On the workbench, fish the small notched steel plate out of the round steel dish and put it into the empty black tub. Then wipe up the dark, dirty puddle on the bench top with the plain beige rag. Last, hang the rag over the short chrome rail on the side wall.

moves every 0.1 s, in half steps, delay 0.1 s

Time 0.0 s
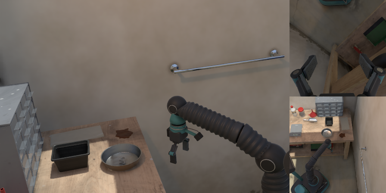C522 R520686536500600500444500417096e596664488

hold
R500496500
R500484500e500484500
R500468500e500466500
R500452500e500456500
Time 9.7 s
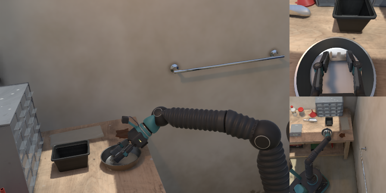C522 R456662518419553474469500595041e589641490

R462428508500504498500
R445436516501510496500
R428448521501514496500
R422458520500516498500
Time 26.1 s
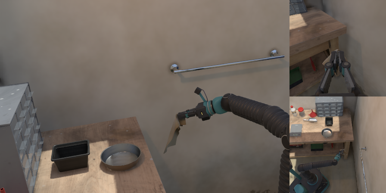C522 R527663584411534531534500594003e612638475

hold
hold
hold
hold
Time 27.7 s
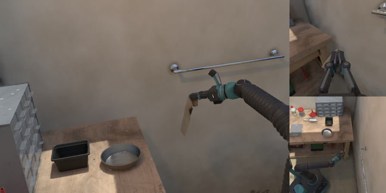C522 R548636589421526556557497582003e614639465

R587390526509532507500
R588394530509534507500
R588396534511536508500
R589396538511536510500
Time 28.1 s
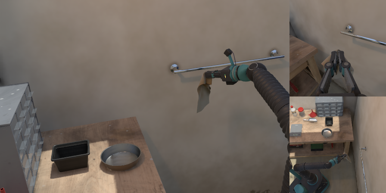C522 R569610596438517576577496564003e612639464

R592400543511538510500
R596404547511540510500
R596406547511540510500
R597406552513538510500
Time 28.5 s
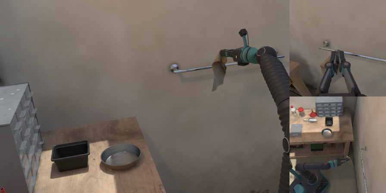C522 R589590606459508591591498541003e611639471

R597406552513538508500
R592414549511538508500
R558446529507526507500
R520480511
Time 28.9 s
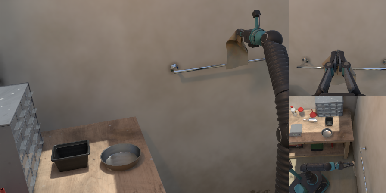C522 R604575614479501598598500521003e611639484

hold
hold
hold
hold
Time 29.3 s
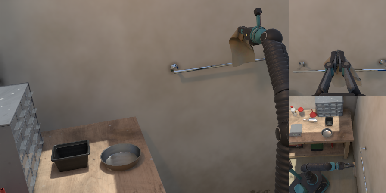C522 R604575614479500598598500521003e611639484

hold
hold
hold
hold
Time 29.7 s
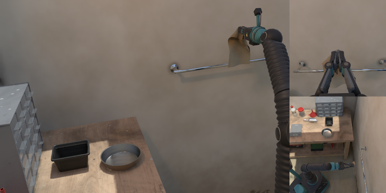C522 R604575614479500598598501521003e611639484

hold
hold
hold
hold
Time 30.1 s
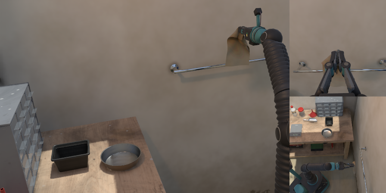C522 R604575614479500598598501521003e611639484

hold
hold
hold
hold
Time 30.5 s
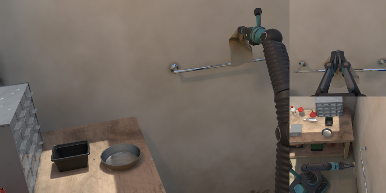C522 R604575614479500598598501521003e611639484

hold
hold
hold
hold
